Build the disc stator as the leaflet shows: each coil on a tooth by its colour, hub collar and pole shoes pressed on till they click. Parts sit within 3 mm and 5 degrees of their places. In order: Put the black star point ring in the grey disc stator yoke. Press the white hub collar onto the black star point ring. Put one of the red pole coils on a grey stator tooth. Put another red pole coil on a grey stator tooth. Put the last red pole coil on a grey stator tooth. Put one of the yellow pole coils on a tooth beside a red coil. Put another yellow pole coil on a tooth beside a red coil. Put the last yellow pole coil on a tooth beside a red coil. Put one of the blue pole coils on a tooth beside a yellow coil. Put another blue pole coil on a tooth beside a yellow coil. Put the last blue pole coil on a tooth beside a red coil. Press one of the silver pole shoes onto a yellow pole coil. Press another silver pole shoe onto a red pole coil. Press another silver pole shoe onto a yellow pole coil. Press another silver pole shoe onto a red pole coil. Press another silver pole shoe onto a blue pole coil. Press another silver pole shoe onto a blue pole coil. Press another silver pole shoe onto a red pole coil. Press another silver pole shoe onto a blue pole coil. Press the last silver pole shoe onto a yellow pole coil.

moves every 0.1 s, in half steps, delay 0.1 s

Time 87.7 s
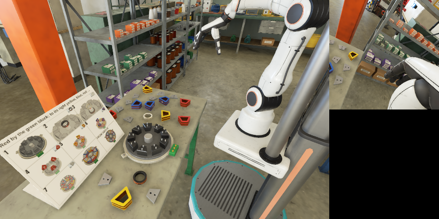C535 R565587532500600499421501562136t521485675i530648677m506649678r482650673l460647646e616521415

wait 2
Ri501500500m501500500r500485502l500497502
Ri503500500m502500500r501441491l502469509
Rm503500500r502417458l509424494
Ri502501500r503433425l510416454
Rr502472437l506449436
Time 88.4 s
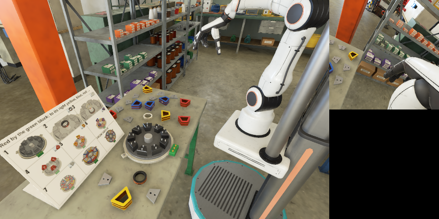C535 R565587532500600499422501562136t521485675i533648677m508649678r484570644l467584648e616521415

Rr501496469l501488453
R500500500r501500493l500501483
Rr501500497l500502494
R500504500r500500498l501501496
R501514498l501500497e500516500
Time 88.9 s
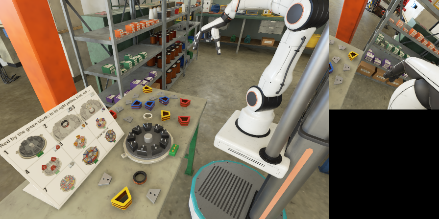C535 R565587532500600499421501562136t521484675i533648677m509649678r486557595l469555587e616521415

R501530498l501500498e500534500
R500542500e500542500
R500550500e500542500
R500550500e500542500
R500544500e500542500
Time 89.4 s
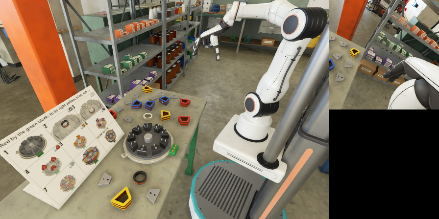C535 R565598532500600499421501562136t521484675i533648677m509649678r486557594l470555585e616529415

R501538498e500542500
R501538498e501540498
R502538501e500540500
R502540501e500540500
R500536500e500540500
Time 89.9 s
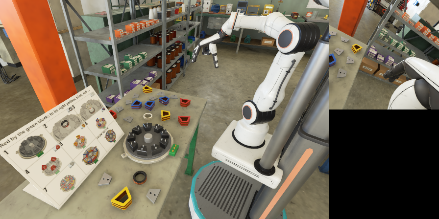C535 R565609532500600499421501562136t521484675i533648677m509649678r486557594l470555585e616541415

R500526500e500540500
R501512498e500526500
hold
R500498500
hold
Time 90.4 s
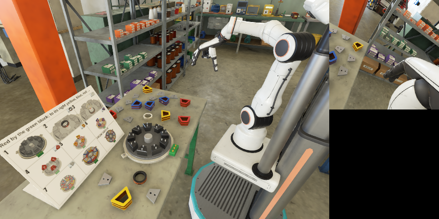C535 R565614532500600499421500562136t521484675i533648677m509649678r486557594l470555585e616549415

hold
R498488493500498500500t500502501i501498501m500498500
R491476483500492500500t500507502i501492501m500493500
R477468458500482500500t500512501i500488500m500488500
R463468430500470500500t500513501i500489500m500488500
R453472408500462500500i500490500m500488500
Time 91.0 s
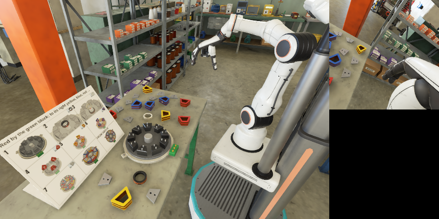C535 R562609527500600499417500556128t521491677i534638679m509642678r486557594l470555585e617549413

R446480398500456500500i500488500m500488500
R443486393498454499500i500489500m500488500
R443490393496454501500t500502498i500490500m500488500
R443496393496454501500t500508499i500496500m500495500
R443498393496454501500t500510500i500496500m500495500
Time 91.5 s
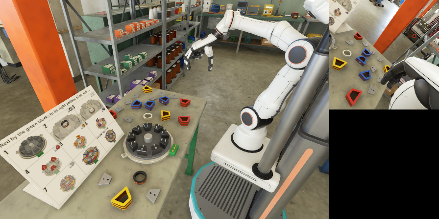C535 R548604500501600501402501519099t521501677i534621678m509622678r486557594l470555585e624551405

R443500393495454503500t500511500i500497500
R442502395497454503500t500503500m500497500
R443504393498454501500t500514499i499491499m500491498r500501497l500500497
R445506393496454501500t500502500i500500499m500499500r500501500l500500499
R443508393495454503500t500508500i500498500m500498500r500500499
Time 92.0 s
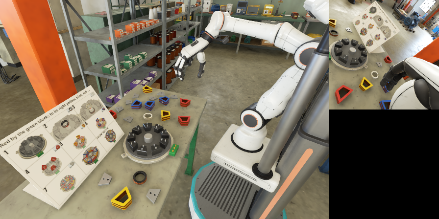C535 R532604470502600502403502476078t521515677i533614678m509614677r486557593l470556584e631552407

R442510395495456503500t500497500i501504500m500504501r500500502l501500502
R443512393495454503500
R443514393495454503500r500500501
R442516395495454503500t500499500
R442518395495454503500
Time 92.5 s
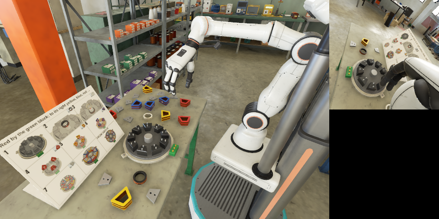C535 R517607441502600502423502437077t521517676i534616678m509616678r486558594l470555585e630549418

R443520393495456503500
R445520393497456503500
R444524395497456503500
R444526395495456503500
R446530398496456501500
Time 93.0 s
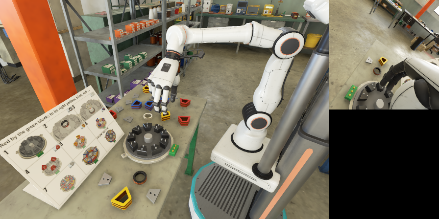C535 R501613411501600502457502410078t521517677i534616678m509616678r486557594l470555585e612548427

R446532398496456501500
R446538398495456503500
R445542400495458503500
R446548402498458501500
R450554405498460501500
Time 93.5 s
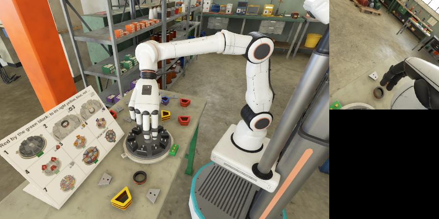C535 R486622383501600501497501400078t521517677i534616678m509616678r486557594l470555585e584553424

R452564410497462503500
R456572418497466503500
R467580436498474501500
R477580453498480501500
R487564475
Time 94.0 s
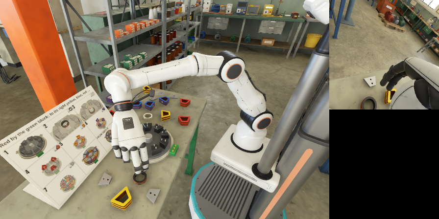C535 R474640360501600501531501405078t521517677i534616678m509616678r486557594l470555585e558568414

R495542490497496503500
R500520500
hold
hold
hold
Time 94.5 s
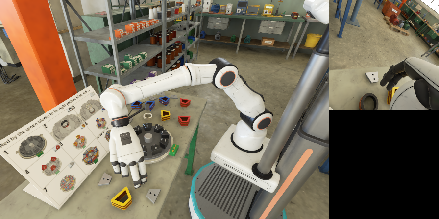C535 R472651356500600500536500407078t521517677i534616678m509616678r486557594l470555585e554572411

hold
hold
R504498501
R504496501
hold
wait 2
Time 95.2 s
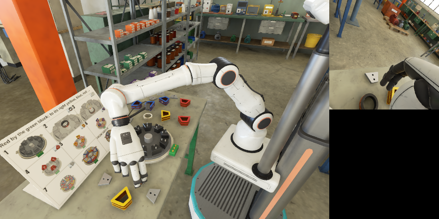C535 R472650356500600500536500407078t521517677i534616678m509616678r486557594l470555585e555572412

R512498508
R521498513501500498500
R517498512
hold
hold
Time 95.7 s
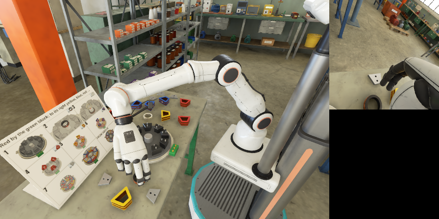C535 R475650358500600500536500407078t521517677i534616678m509616678r486557594l470555585e557570413

hold
R502518499
R502538499499500502500
R502546499
R502536501
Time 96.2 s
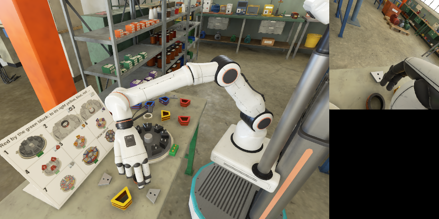C535 R475656358500600500536500407078t521517677i534616678m509616678r486557594l470555585e556570412

R502526501
R502516501
R502506501
R502500501
Rm500501500
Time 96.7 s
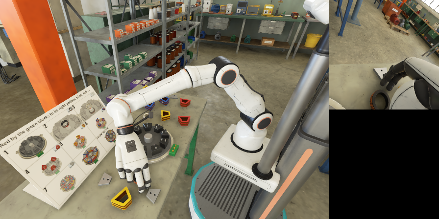C535 R475662358500600500536500407078t521517677i534616678m509616678r486557594l470555585e555571412

hold
R502500501
R502504501
R502508501
R502498501m501501500
Ri499501501
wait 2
Rm499500500
hold
R502500501500500500500t500503500i500498499m500497500
Rt500505500i500495499m500495500
R501498502t500505500i500495500
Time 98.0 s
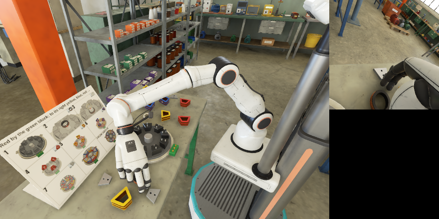C535 R475662358500600500536500407076t522517677i533615678m509615678r486557594l470555585e555571412

Rt500505500i500495500m500495500
Rt500504500i500496500m500495500
Rt500504500i500495500m500495500
Rt500504500i500496500m500495500
Rt500504500i500496500m500495500
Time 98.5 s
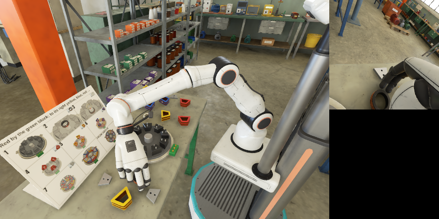C535 R474662358500600500536500407062t522524677i533607678m509607678r486557594l470555585e555571412

Rt500504500i500496500m500496500
Rt500504500i500496500m500496500
Rt500504500i500496500m500496500
Rt500504500i501496500m500495500
Rt499500500i500496500m500501500
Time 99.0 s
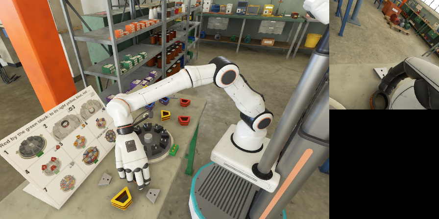C535 R474662358500600500536500407051t522528677i533601678m509601678r486557594l470555585e555571412

Rt500502500i500501500m500499500
Rt500511498i499497499m500495498r500500498l500500498
Rt501521496i499492498m500490497r500500496l500500496
R502498501t502526494i499488497m500488496r500500496l501500496
R502494501i499489498r500500496l501501496
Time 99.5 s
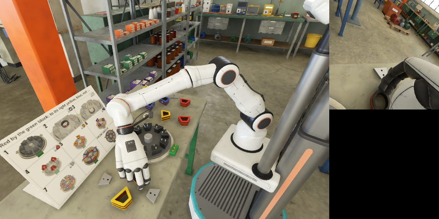C535 R474662358500600500536500407048t521530676i533599678m509600678r486557591l470556582e555571412

R502482501t502525494i499488497m499487496r500500496l501501496
R503466503500502500500i498488498r500500496
R504442514500506500500t502524495r500501496l500501497
R506420529500512500500r500501496l500501497
R508416555500524500500
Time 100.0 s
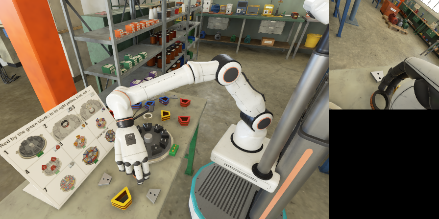C535 R475650361500600500531500405047t521531676i533599678m508600678r486558584l470557576e559567414

R511426581501536498500i499488497r499501496l500501497
R513446600501542498500
R515466609500548500500
R516488613500550500500r500502499l500501499
R516504612500548500500
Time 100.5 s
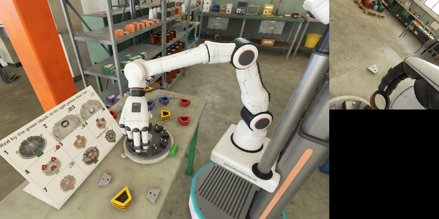C535 R477637385500600499495499400047t521531676i534599678m508600678r486559580l469559573e574557424

R515520603502544501500
R514528584504536499500
R508530555504524499500
R504524526502512501500
R503514509
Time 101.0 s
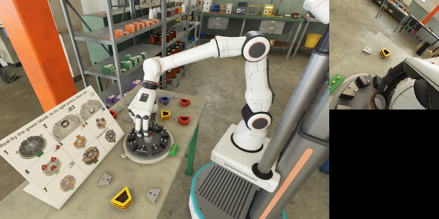C535 R480644407501600499461500408047t521531676i534599678m508600678r486560580l469559572e587552429

hold
hold
hold
R499504498
R497510497
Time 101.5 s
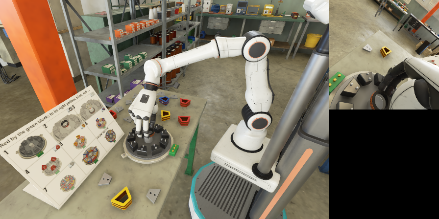C535 R480645408500600500461500408047t521531676i534599678m508600678r486560580l469559572e587552430

R497514497
R500514500
R502514501
R502514501
R502518501
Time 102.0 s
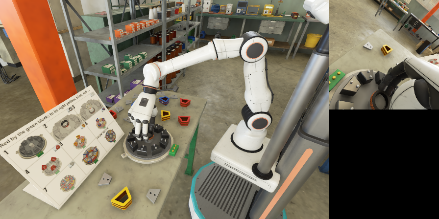C535 R479650407501600500461500408047t521530676i534599678m508599678r486560580l469559572e585553430

R502524501
R502528501
R502524501
R502512501
hold
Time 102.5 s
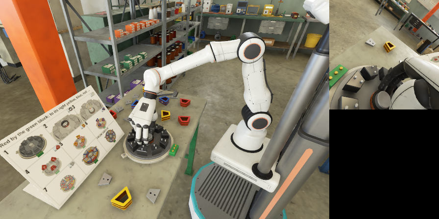C535 R479656407501600500461500408047t521530676i534598678m508599678r486560580l469559572e583553430

hold
Rt501513498i499494499m500494499
R502494501t501500500i500499500m500499500
R502482501t500499500i500501500m500501500
R501466502t500499500i500502500m500502500
R501440517500502500500t500499500i500502500m500502500
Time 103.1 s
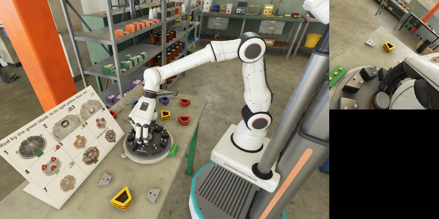C535 R479654407500600500461500408051t522528677i534600678m508601678r486560580l469559572e583553430

R499426537500506500500t500498500i500503500m500503500
R498438575500510500500t500493500i500509500m500508500r500499502l501498503
R494464607500516500500t500491500i500512500m500511500r500497509l500498504
R492486623500518500500r500498508l501497508
R493500625501518498500r500499504l500499505
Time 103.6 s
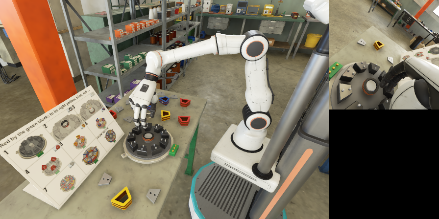C535 R478640429499600499451499413072t522519677i534613678m508613678r486558587l469557577e587552434

R494514624501518498500r500500503l501500503
R493526619502518499500r500500503l501500502
R496542603502516499500r500500503l501500502
R498554583502512501500r500500503l500500502
R499550552502508501500r500500503l500500502
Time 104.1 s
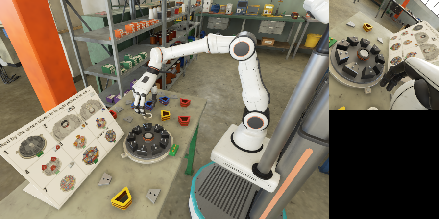C535 R476647456500600499439499421074t522518677i534614678m508614678r486557591l470556582e582555442

R500536521t500501500
R503518505l501499501
R502504501l501499501
hold
hold
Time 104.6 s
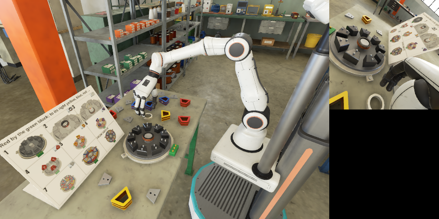C535 R475653461500600499437500422074t522519677i534614678m508614678r486557594l470555584e579557445

R500518500502500501500t500503500i500497500m500497500
R497536497t500505500i500495500m500495500
R499538498502500501500t500505500i500495500m500495500
R502528501t500504500i500495500m501495500
R502514501t500504500i500495500m501495500
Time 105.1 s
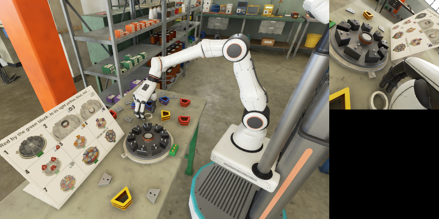C535 R474661461501600501437501422064t522523677i534609678m508608678r486557594l470555584e577558446

Rt499504500i500495500m500495500
Rt499504500i500495500m500495500
Rt500504500i500495500m500495500
Rt500505500i500495500m500495500
Rt500505500i500495500m500495500
